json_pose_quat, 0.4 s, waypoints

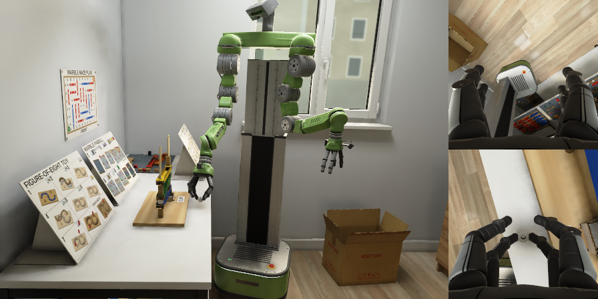R 593 -178 817, 47 2 -88, 4 -100 0, 36, tips 18 -26 147, 18 26 146, -18 16 149, -18 -16 149. L 246 398 920, 0 0 -100, 91 -41 0, 126, tips 18 74 147, 18 -74 147, -18 -74 147, -18 74 147. Base. Camera 1919 273 1350, -94 -25 -22, -26 96 4
{"right": {"position": [0.593, -0.178, 0.817], "rotation": [0.004, -0.970, -0.020, -0.244], "gripper": 0.036, "thumb": [0.018, -0.026, 0.147], "index": [0.018, 0.026, 0.146], "middle": [-0.018, 0.016, 0.149], "ring": [-0.018, -0.016, 0.149]}, "left": {"position": [0.246, 0.398, 0.920], "rotation": [0.000, -0.838, -0.545, 0.000], "gripper": 0.126, "thumb": [0.018, 0.074, 0.147], "index": [0.018, -0.074, 0.147], "middle": [-0.018, -0.074, 0.147], "ring": [-0.018, 0.074, 0.147]}, "base": [0.000, 0.000, 0.000]}

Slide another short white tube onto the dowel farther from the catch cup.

{"right": {"position": [0.594, -0.178, 0.792], "thumb": [0.018, -0.025, 0.146], "index": [0.018, 0.026, 0.147], "middle": [-0.018, 0.004, 0.145], "ring": [-0.018, -0.004, 0.145]}}
